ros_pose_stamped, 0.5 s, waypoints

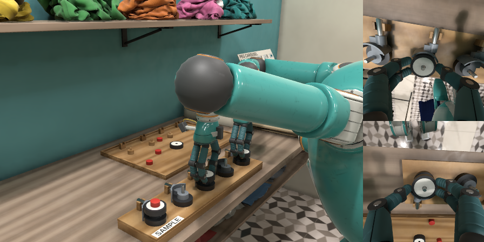R 345 22 69, -2 3 -100, 7 100 3, 44, tips 0 -31 146, 12 30 147, -12 30 147. L 378 220 69, -1 1 -100, -7 -100 -1, 44, tips 0 31 145, 12 -30 147, -12 -30 147. Base. Camera 45 971 468, 46 -84 -30, -88 -48 1
right_pose: {position: {x: 0.3450, y: 0.0218, z: 0.0694}, orientation: {x: -0.034, y: -0.999, z: -0.015, w: 0.012}}
right_gripper: {position: 0.0442}
right_thumb: {thumb_x: 0.0000, thumb_y: -0.0313, thumb_z: 0.1455}
right_index: {index_x: 0.0115, index_y: 0.0302, index_z: 0.1466}
right_middle: {middle_x: -0.0115, middle_y: 0.0298, middle_z: 0.1467}
left_pose: {position: {x: 0.3778, y: 0.2203, z: 0.0685}, orientation: {x: -0.999, y: 0.034, z: 0.006, w: 0.006}}
left_gripper: {position: 0.0441}
left_thumb: {thumb_x: 0.0000, thumb_y: 0.0310, thumb_z: 0.1454}
left_index: {index_x: 0.0115, index_y: -0.0302, index_z: 0.1466}
left_middle: {middle_x: -0.0115, middle_y: -0.0301, middle_z: 0.1467}
base: {forward: 0.0000, left: 0.0000, turn_left: 0.000}

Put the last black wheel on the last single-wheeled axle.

right_pose: {position: {x: 0.3855, y: -0.0137, z: 0.0973}, orientation: {x: -0.034, y: -0.999, z: -0.013, w: 0.011}}
right_gripper: {position: 0.0582}
right_thumb: {thumb_x: 0.0000, thumb_y: -0.0384, thumb_z: 0.1455}
right_index: {index_x: 0.0115, index_y: 0.0378, index_z: 0.1466}
right_middle: {middle_x: -0.0115, middle_y: 0.0373, middle_z: 0.1467}
left_pose: {position: {x: 0.4173, y: 0.1792, z: 0.0978}, orientation: {x: -0.999, y: 0.035, z: 0.005, w: 0.006}}
left_gripper: {position: 0.0581}
left_thumb: {thumb_x: 0.0000, thumb_y: 0.0382, thumb_z: 0.1454}
left_index: {index_x: 0.0115, index_y: -0.0377, index_z: 0.1466}
left_middle: {middle_x: -0.0115, middle_y: -0.0376, middle_z: 0.1466}
base: {forward: -0.0001, left: 0.0001, turn_left: 0.000}
